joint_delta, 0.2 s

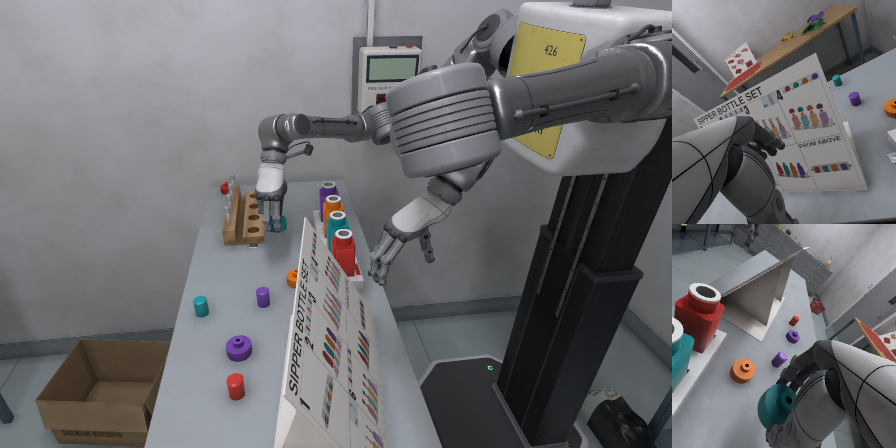R joints 33 35 -29 93 69 -75 -40, 642 -189 129, 1 -1 -100, 26 97 -1, 44, tips 14 20 134, 26 80 136, 6 81 135, -11 46 60. L joints 83 42 -100 138 -137 98 -42, 403 139 207, 0 0 -100, -94 -34 0, 104, tips 9 10 133, 25 -112 135, 6 -113 135, -11 -113 131. Torso joints 861. Base. Camera 623 790 696, -12 -85 -51, -99 14 1

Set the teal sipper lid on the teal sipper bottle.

R519534490544631398361485t501517497i499491499m501491498r500499501 Lt500500500m500500500r500500500 B500500500
